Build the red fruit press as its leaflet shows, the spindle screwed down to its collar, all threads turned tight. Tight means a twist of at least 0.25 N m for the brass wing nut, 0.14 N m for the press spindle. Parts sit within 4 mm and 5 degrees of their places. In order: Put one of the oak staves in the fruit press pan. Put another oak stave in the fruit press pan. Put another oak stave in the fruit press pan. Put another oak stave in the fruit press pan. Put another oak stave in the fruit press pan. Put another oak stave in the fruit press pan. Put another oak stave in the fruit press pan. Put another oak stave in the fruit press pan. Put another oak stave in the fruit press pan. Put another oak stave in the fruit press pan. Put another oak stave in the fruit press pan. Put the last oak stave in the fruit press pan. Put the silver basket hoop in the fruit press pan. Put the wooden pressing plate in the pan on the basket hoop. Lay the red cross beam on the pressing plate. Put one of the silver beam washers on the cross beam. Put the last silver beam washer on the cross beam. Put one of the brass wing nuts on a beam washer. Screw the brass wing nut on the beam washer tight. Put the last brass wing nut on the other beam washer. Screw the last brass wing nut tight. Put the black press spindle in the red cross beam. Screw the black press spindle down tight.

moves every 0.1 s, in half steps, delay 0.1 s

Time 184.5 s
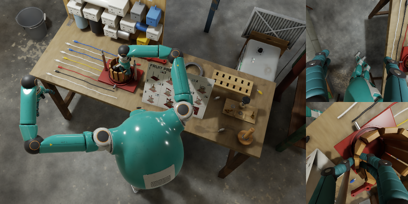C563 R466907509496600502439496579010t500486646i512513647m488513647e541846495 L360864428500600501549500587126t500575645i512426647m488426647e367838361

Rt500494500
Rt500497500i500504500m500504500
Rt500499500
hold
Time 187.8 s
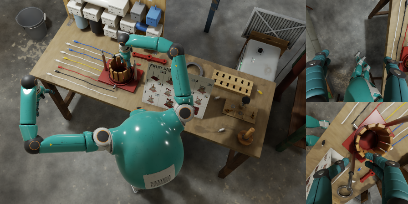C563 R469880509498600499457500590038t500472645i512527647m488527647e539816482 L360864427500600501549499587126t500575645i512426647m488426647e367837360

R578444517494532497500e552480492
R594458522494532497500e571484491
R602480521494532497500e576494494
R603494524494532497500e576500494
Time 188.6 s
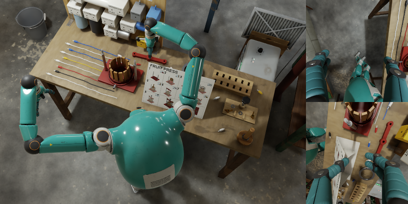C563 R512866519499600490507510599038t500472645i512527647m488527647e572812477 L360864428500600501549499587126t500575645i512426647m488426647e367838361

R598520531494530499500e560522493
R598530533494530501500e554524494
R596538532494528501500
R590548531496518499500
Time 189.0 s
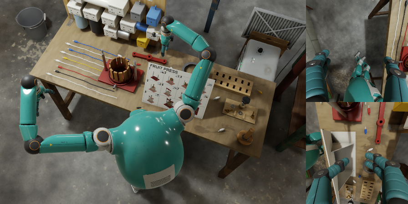C563 R531871524496599487527514595038t500472645i512527647m488527647e582816476 L360863427500600501549499587126t500575645i512426647m488426647e367837360

R586550529500508500500
R583560526
R579564525
R579568523
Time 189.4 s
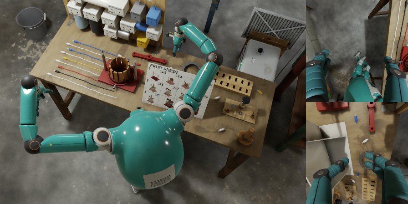C563 R550882531494599485535516592038t500472645i512527647m488527647e592824475 L360864427500600501549499587126t500575645i512426647m488426647e367838361

R577570523
R575572522
R574574520
R572576520
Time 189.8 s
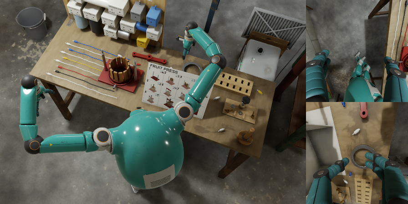C563 R570900536495599485535516592038t500472645i512527647m488527647e599833476 L360864427500600501549499587126t500575645i512426647m488426647e367838361

R568576519e517542509
R562578516500500502500e509542508
R554576514
R535564511
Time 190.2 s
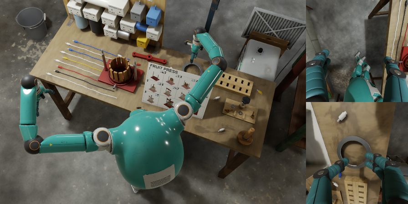C563 R583915540494599485535516592038t500472645i512527647m488527647e601840477 L360864428500600501549499587126t500575645i512426647m488426647e367838361

R517546505
R506524501
hold
hold
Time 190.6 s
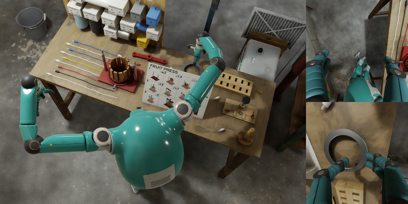C563 R588925541494599485535516592038t500472645i512527647m488527647e600845480 L360864428500600501549499587126t500575645i512426647m488426647e367838361

hold
R504514513
R507530526
R506540523
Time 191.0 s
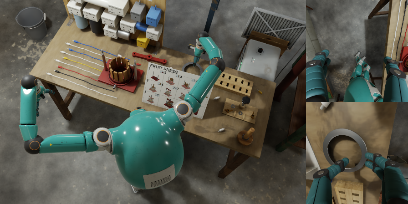C563 R588926542494599485535516592038t500472645i512527647m488527647e599845480 L360864427500600501549499587126t500575645i512426647m488426647e367838361

R504540513
R503536505
R500530502
R500516500
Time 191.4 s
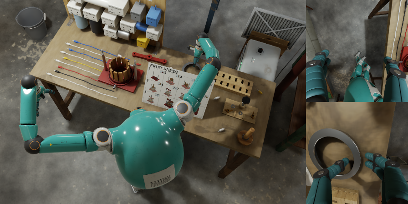C563 R589935545495599485535516592038t500472645i512527647m488527647e596851484 L360864428500600501549499587126t500575645i512426647m488426647e367838361

R500506500
hold
Rt500504500i500496500m500496500
Rt500505500i500496500
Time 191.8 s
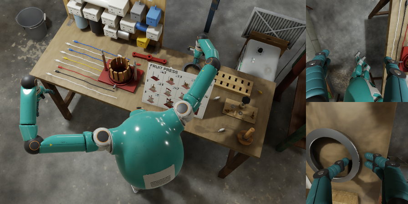C563 R590936546495599486535515592036t500473645i512526646m488526646e595852485 L360864427500600501549499587126t500575645i512426647m488426647e367838361

Rt500505500i500496500m500496500
Rt500505500i500496500m500496500
Rt500505500i500496500m500496500
Rt500505500i500496500
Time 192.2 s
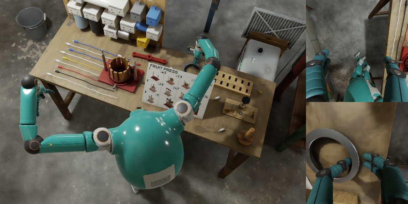C563 R589937546495599486535515592026t500478645i512521646m488522646e595852485 L360864428500600501549499587126t500575645i512426647m488426647e367838361

Rt500505500i500496501m500496501
Rt500505500i500496501
Rt500505500i500496501m500496501
Rt500499500i500495500m500495500
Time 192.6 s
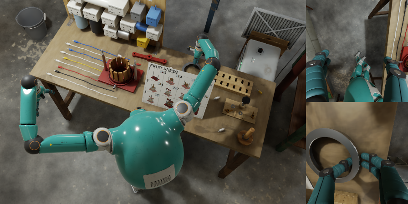C563 R589937546495599486535515592017t500483646i512517647m488518647e595852485 L360864427500600501549499587126t500575645i512426647m488426647e367838361

Ri500494500m500495500
Rt500498500i500494500m500495500
Rt500504499i500498499m500498499
Rt500510497i500495498m500495498
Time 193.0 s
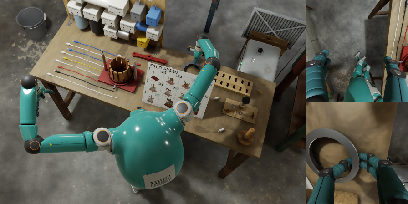C563 R589937546495599485535515592014t500482646i512512647m488513647e595852485 L360864428500600501549499587126t500575645i512426647m488426647e367838361

Rt500516494i500491496m500492496
Rt500516493i500489495m500489495
Rt500516493i500488495m500489495
hold
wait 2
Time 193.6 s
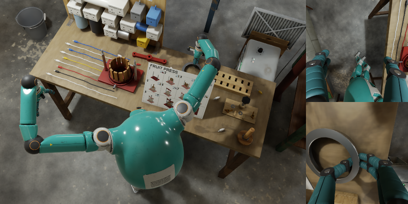C563 R589937546495599486535515592009t500485645i512512646m488512646e596852485 L360864428500600501549499587126t500575645i512426647m488426647e367838361

hold
hold
R500496500
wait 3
R500484498
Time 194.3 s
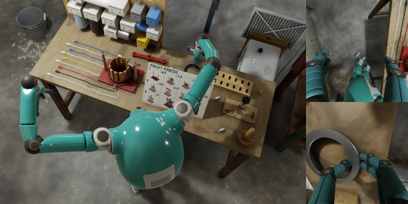C563 R589937546495599486535515592009t500485645i512512646m488512646e596852485 L360864428500600501549499587126t500575645i512426647m488426647e367838361

R500468498
R500458500
R498454500
R498458500
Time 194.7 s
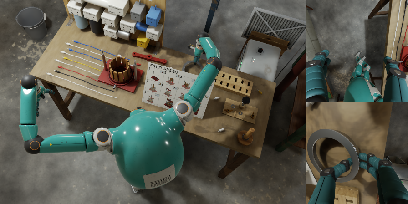C563 R590930546495599486535515592010t500485646i512512646m488512645e597849483 L360864428500600501549499587126t500575645i512426647m488426647e367838361

R500464500e496482499
R500480500
R498492500
hold
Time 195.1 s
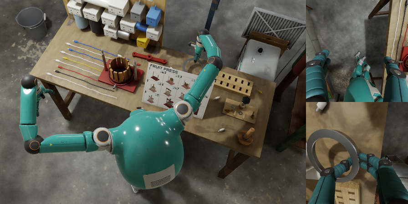C563 R589924546495599486535515592010t500485646i512512646m488512645e597846482 L360864428500600501549499587126t500575645i512426647m488426647e367838361

hold
hold
hold
R500500498
Ri500489496m500490497
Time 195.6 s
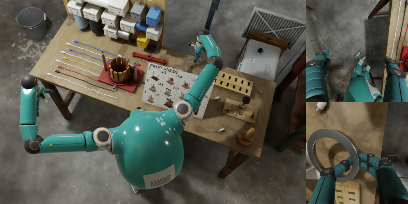C563 R589924546495599486535515592010t500485646i512512646m488512645e597846482 L360864428500600501549499587126t500575645i512426647m488426647e367838361

hold
hold
R490484498498508500500
R480464496498518500500
